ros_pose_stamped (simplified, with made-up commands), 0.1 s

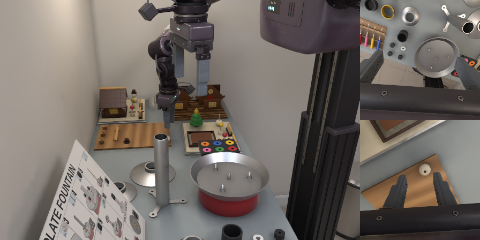R 352 -318 85, -1 1 -100, 63 78 0, 40. L 475 170 426, 0 0 -100, 0 -100 0, 110. Base. Camera 741 804 665, -32 -84 -43, -93 36 0
right_pose: {position: {x: 0.3521, y: -0.3176, z: 0.0849}, orientation: {x: -0.333, y: -0.943, z: -0.002, w: 0.004}}
right_gripper: {position: 0.0396}
left_pose: {position: {x: 0.4745, y: 0.1696, z: 0.4264}, orientation: {x: -1.000, y: 0.000, z: 0.001, w: 0.001}}
left_gripper: {position: 0.1100}
base: {forward: 0.0000, left: 0.0000, turn_left: 0.000}

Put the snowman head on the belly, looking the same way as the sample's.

right_pose: {position: {x: 0.3637, y: -0.3166, z: 0.0690}, orientation: {x: -0.329, y: -0.944, z: -0.001, w: 0.000}}
left_pose: {position: {x: 0.4742, y: 0.1697, z: 0.4266}, orientation: {x: -1.000, y: 0.000, z: 0.001, w: 0.000}}
base: {forward: -0.0002, left: 0.0000, turn_left: 0.000}
